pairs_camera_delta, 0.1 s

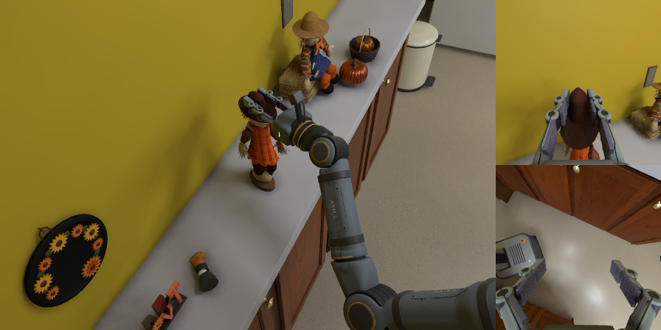R 745 -166 1216, -32 55 77, 11 -79 60, 106. L 22 -154 1008, -64 -56 53, 76 -53 36, 31. Camera 999, -10 -63 -77

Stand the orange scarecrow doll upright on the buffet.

R: position x=-1 y=+0 z=+1 | L: position x=-1 y=+9 z=+11 rotation rx=-1.1 ry=+0.8 rz=-0.5 grip=-9
